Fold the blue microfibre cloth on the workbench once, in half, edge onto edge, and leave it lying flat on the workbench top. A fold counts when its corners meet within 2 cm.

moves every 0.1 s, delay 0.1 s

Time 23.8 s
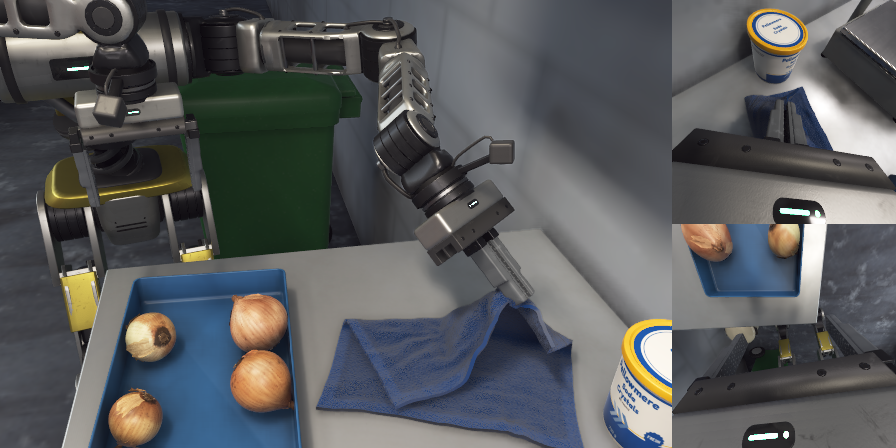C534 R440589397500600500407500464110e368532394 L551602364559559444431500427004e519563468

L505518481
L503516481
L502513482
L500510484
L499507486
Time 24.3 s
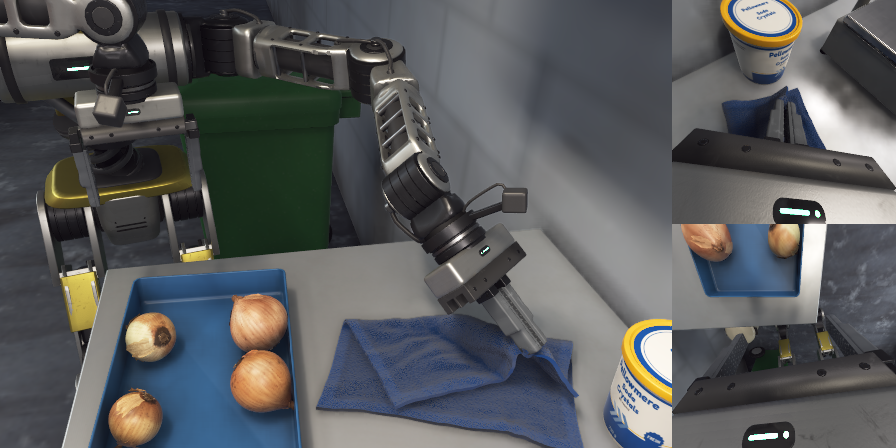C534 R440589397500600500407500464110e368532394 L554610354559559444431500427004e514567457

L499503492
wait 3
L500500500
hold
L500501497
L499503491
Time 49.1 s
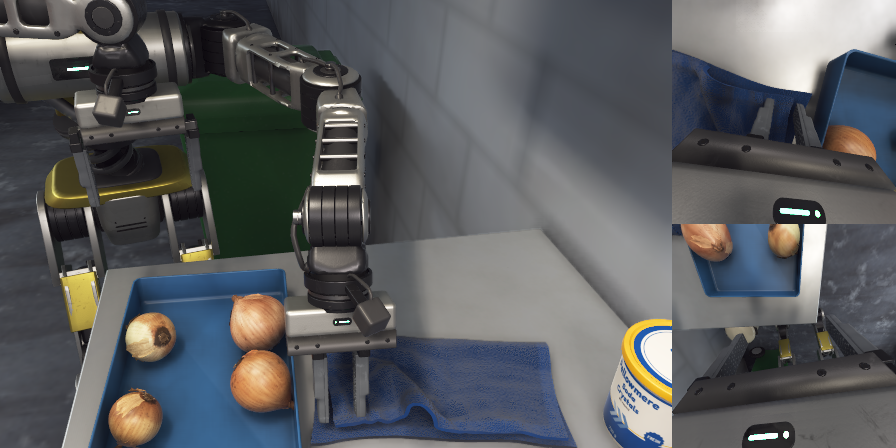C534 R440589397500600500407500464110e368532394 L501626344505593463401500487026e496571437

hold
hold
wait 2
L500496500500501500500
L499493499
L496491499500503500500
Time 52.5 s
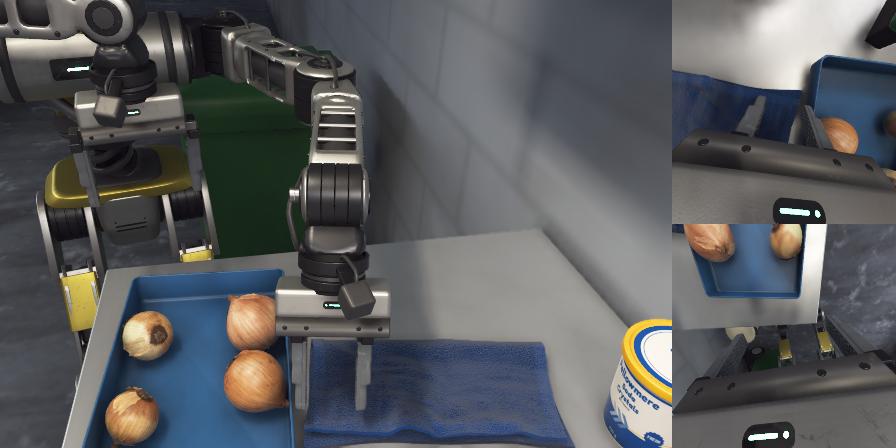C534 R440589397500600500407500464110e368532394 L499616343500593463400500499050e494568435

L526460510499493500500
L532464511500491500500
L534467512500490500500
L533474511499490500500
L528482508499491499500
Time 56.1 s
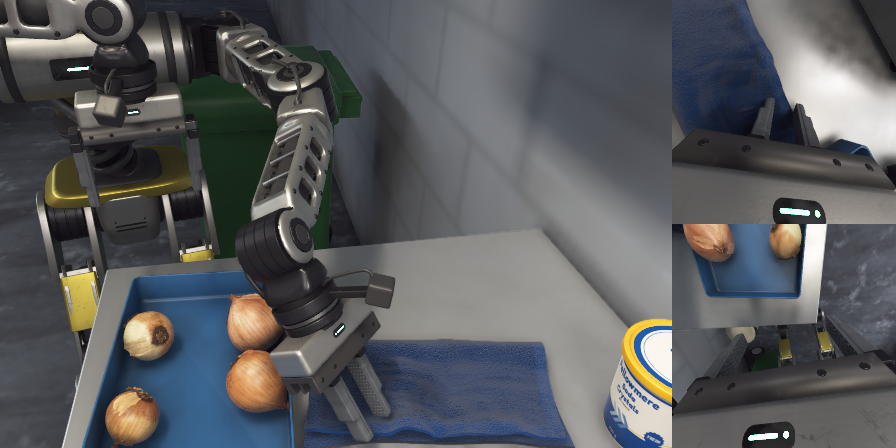C534 R440589397500600500407500464110e368532394 L510625341547582467444500417019e487569430

L503500504
L504500504500500500495
L503500503
L501500502
hold
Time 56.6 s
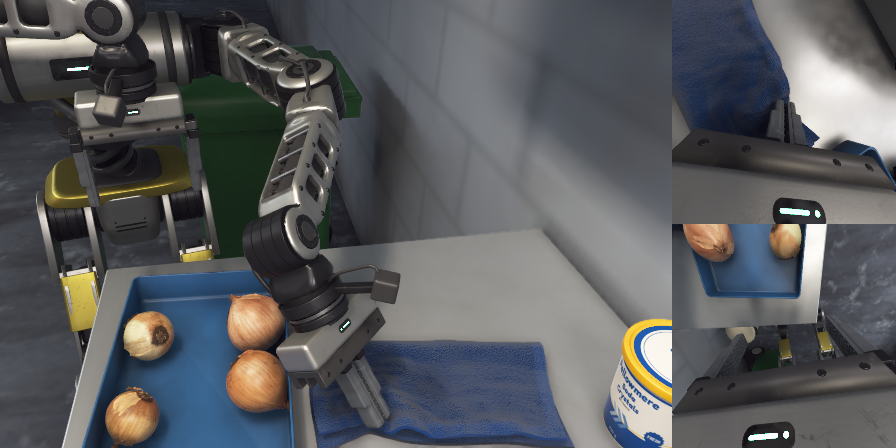C534 R440589397500600500407500464110e368532394 L511625343547582467443499417003e490568432

L501501500
hold
hold
hold
L500496500
L501492501
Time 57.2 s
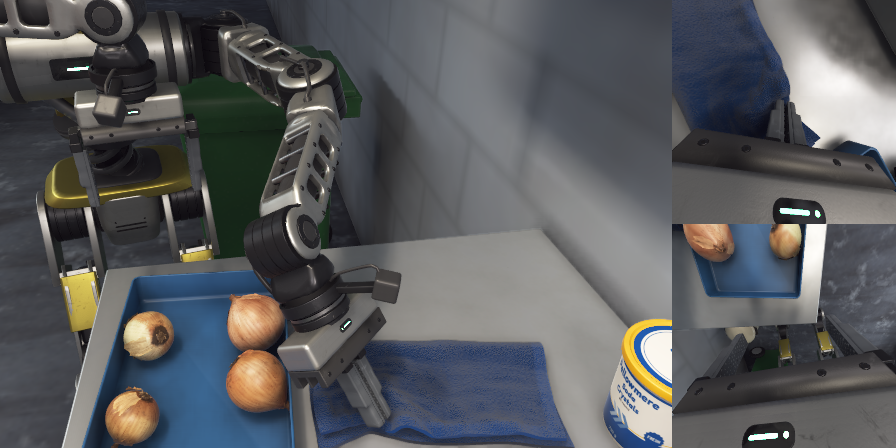C534 R440589397500600500407500464110e368532394 L511625343547582467444500417003e490568432

L502489502
L502488503
L503486504
L503486505
L503487504
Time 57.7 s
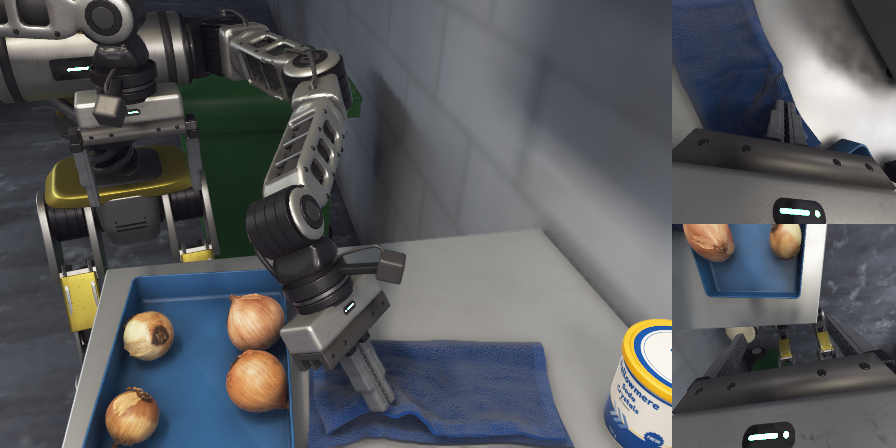C534 R440589397500600500407500464110e368532394 L512619344547582467444499417003e492565434

L503487503
L503489502
L502492501
L501495500
hold
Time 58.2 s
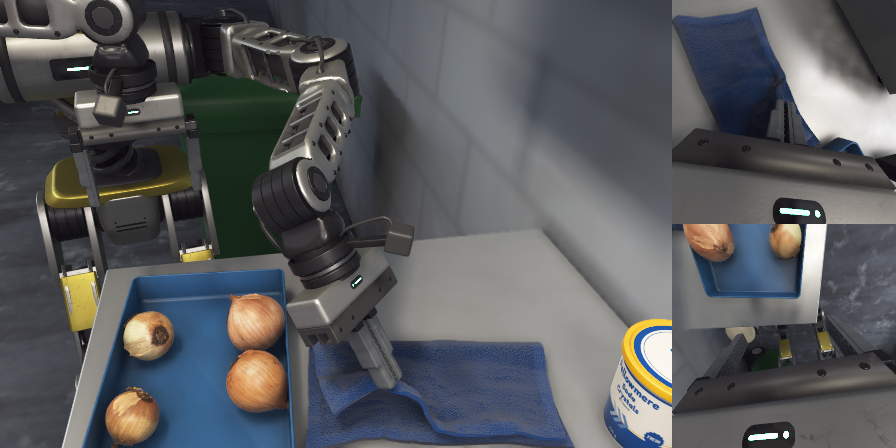C534 R440589397500600500407500464110e368532394 L514613346547582467444500417003e494562435

hold
hold
L498503497501501500500
L497505495501502499500
L496507495501503499500
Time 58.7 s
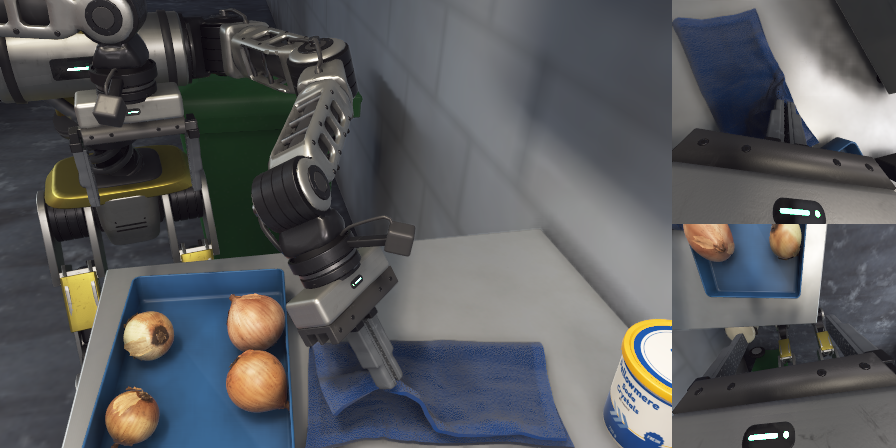C534 R440589397500600500407500464110e368532394 L513613345547582468443500418003e493562435

L495508495502503498500
L495510495502503498500
L494511496502504498500
L495510497502504499500
L496509497502504499500
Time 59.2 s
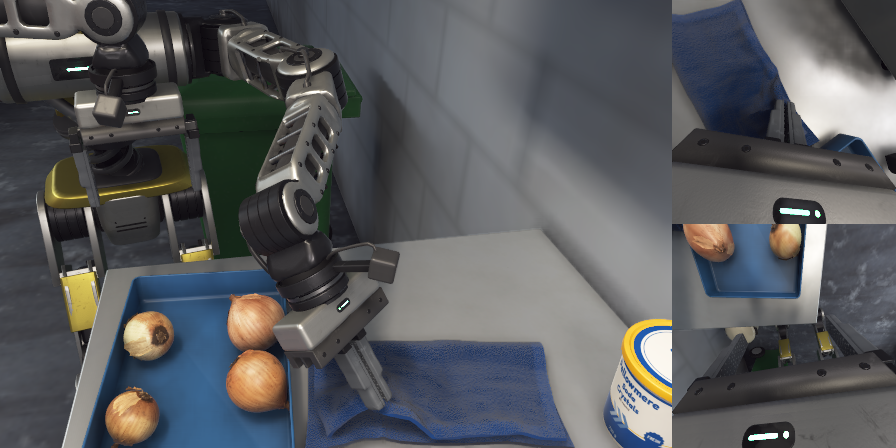C534 R440589397500600500407500464110e368532394 L511618343548582467439505421003e490565432

L497509498502503499500
L498507499501502499500
hold
L500501500
hold
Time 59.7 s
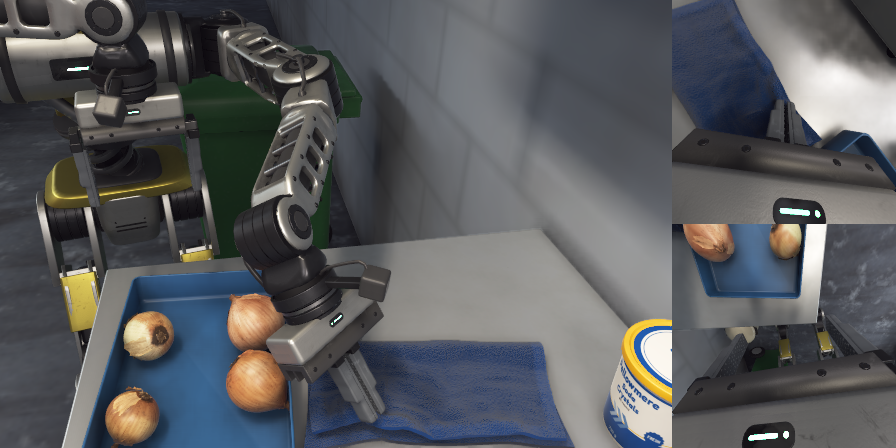C534 R440589397500600500407500464110e368532394 L509621342547582467435507424003e488567431

hold
L501496500
L503492501500499501500
L504489501499497501500
L505489502498496501500
L505488503498496502500
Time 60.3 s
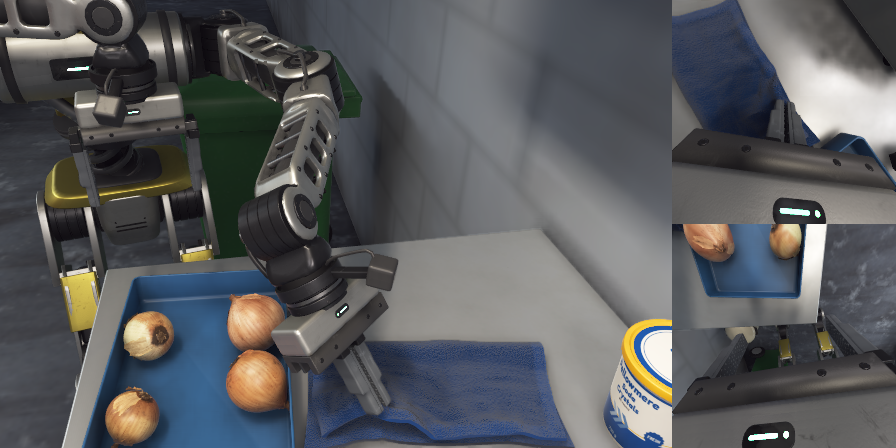C534 R440589397500600500407500464110e368532394 L511619342547582468437506423003e489566431

L505488503498497502500
L505488503498497501500
L505490504498496501500
L504492502498497501500
L504494499499498501500
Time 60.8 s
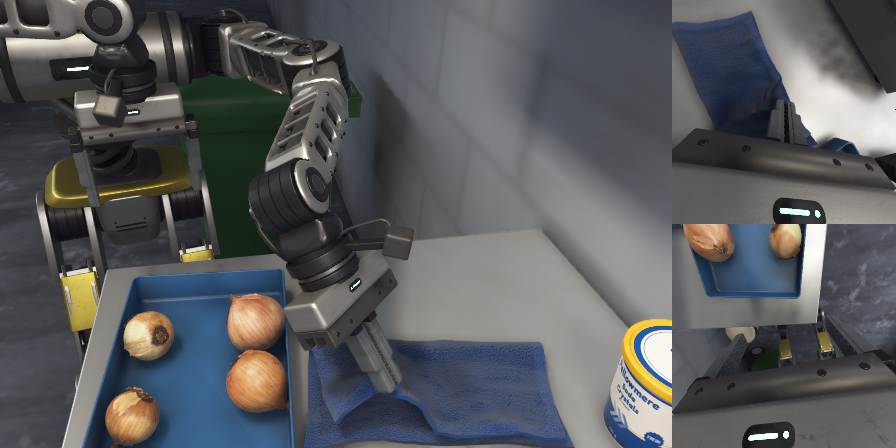C534 R440589397500600500407500464110e368532394 L514612344548582468443501418003e492562434

L503496499
hold
L500500500499500500500
hold
hold
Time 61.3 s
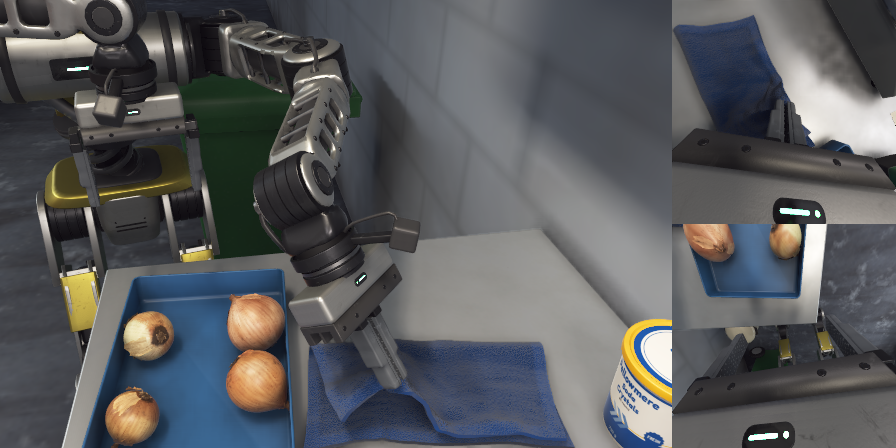C534 R440589397500600500407500464110e368532394 L514611344547582467444500417003e492562434

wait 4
L499503497
L498506495
L496509495501501499500
L495511496501502499500
L495513496502503499500
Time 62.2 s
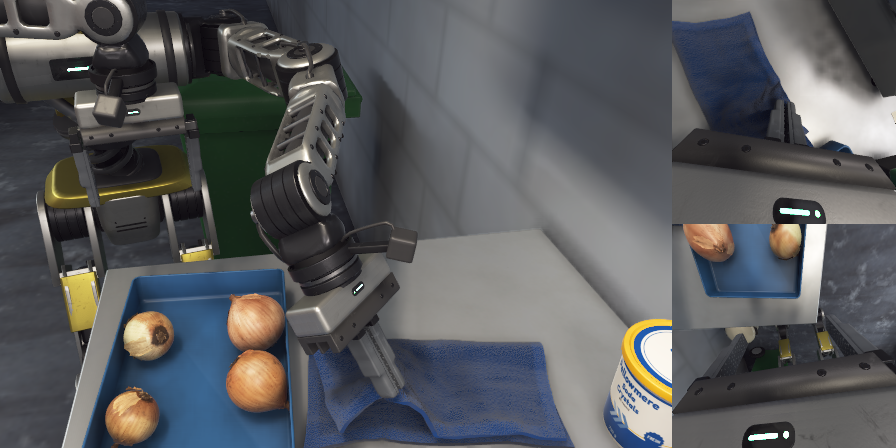C534 R440589397500600500407500464110e368532394 L514613342547582467443500418003e489563432

L495513496502504499500
L495512497502504499500
L496511498502504498500
L496510498502503498500
L497508499502503499500
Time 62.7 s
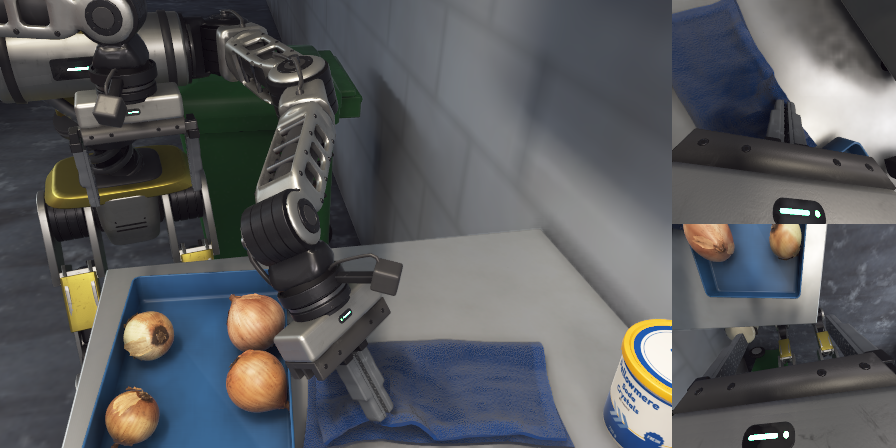C534 R440589397500600500407500464110e368532394 L511620340547582467438505422003e487567430

hold
L500501500
hold
L499500500
hold
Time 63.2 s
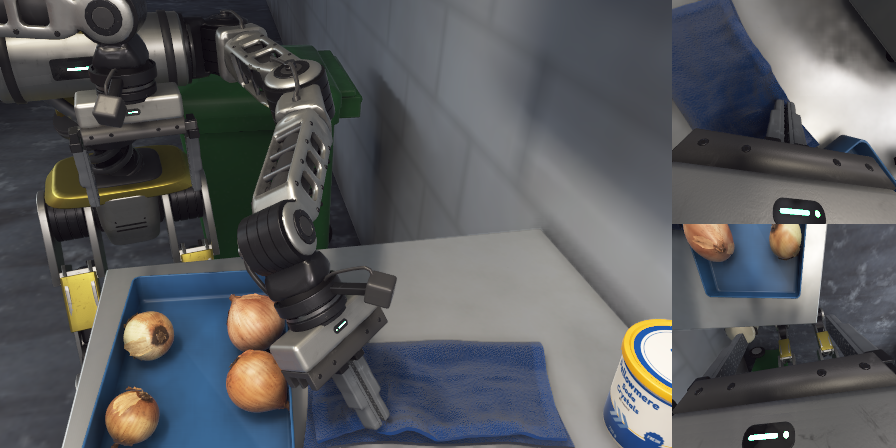C534 R440589397500600500407500464110e368532394 L510622340547582468436507424003e486568430

hold
hold
L500502499500501500500
L499503499501501499519
L498502500501501499500
L499500500
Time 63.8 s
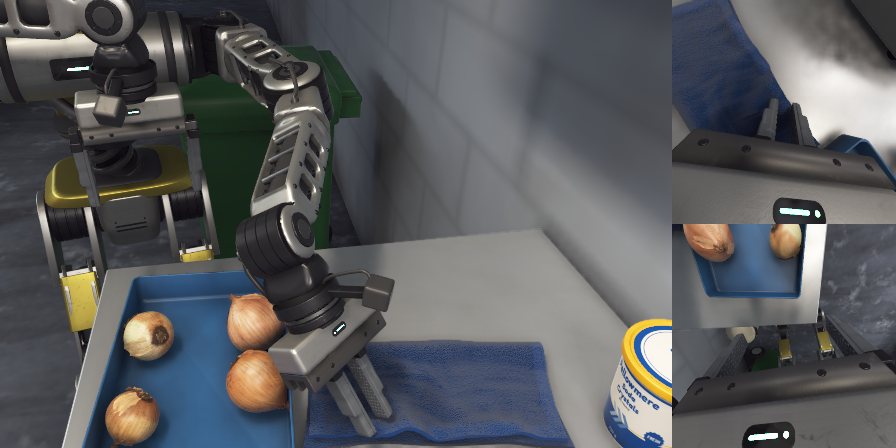C534 R440589397500600500407500464110e368532394 L510623340548582468435508424022e485569429

hold
hold
hold
L500495500
L501488500
L504477504502503499500
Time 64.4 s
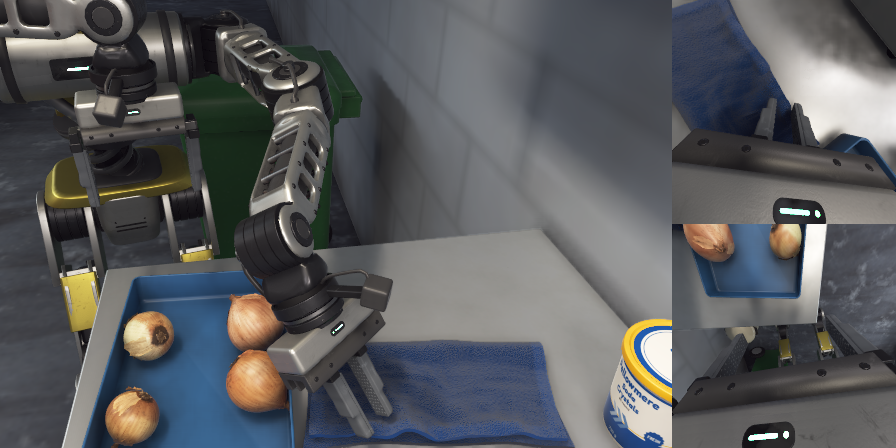C534 R440589397500600500407500464110e368532394 L510622340548582468435508425022e485568429

L507468510504507498500
L511465512505510498500
L512467512506513499540
L513469511506517502540
L513471511506519506540
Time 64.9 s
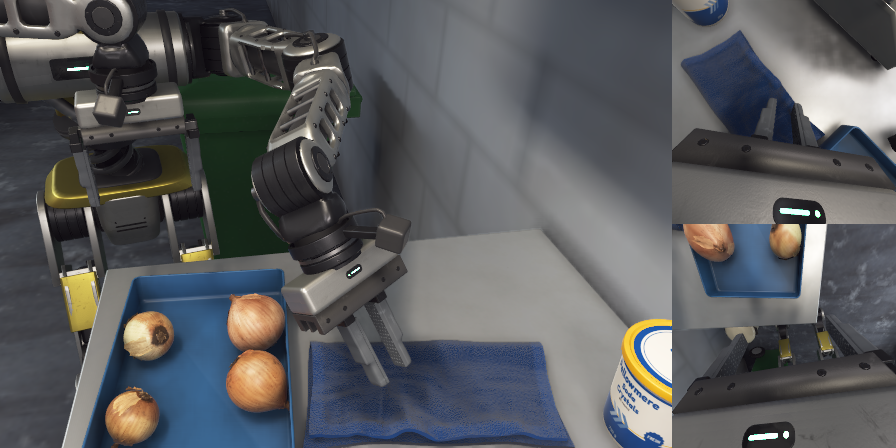C534 R440589397500600500407500464110e368532394 L514606344545583467425515436024e493559435

L513476511505520509515
L513481509504521511500
L512486507502520510500
L509491505501517509500
L505496502500510505500
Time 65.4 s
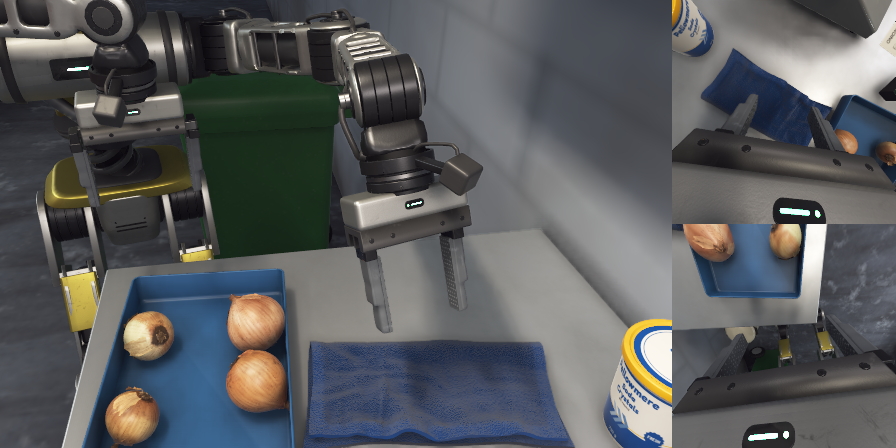C534 R440589397500600500407500464110e368532394 L520594349520590462406506466070e500555441

hold
hold
hold
hold
hold
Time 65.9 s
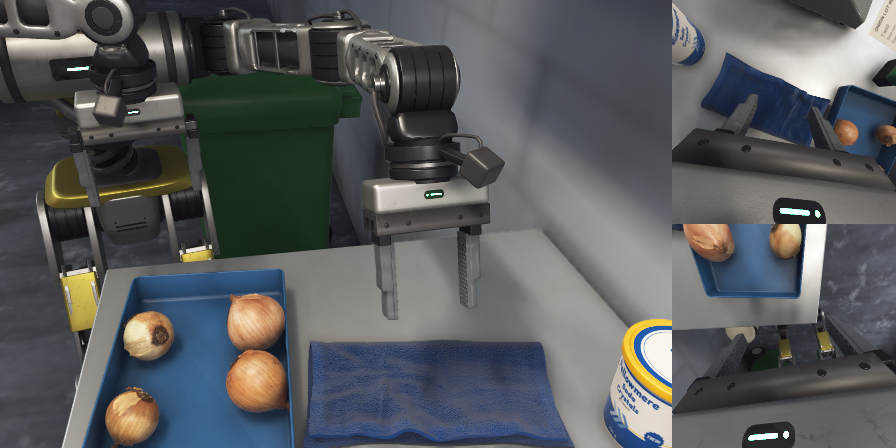C534 R440589397500600500407500464110e368532394 L522592350510591460403500477070e500556441

hold
hold
hold
hold
hold
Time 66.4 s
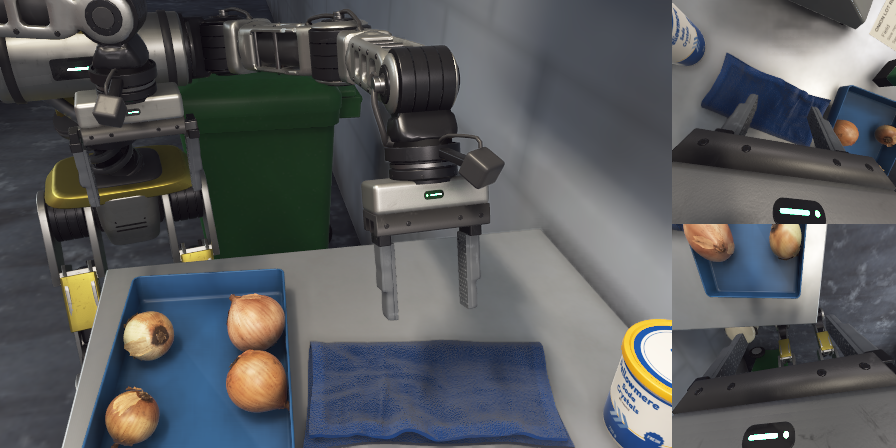C534 R440589397500600500407500464110e368532394 L522593350510591460403501477070e500556441

done
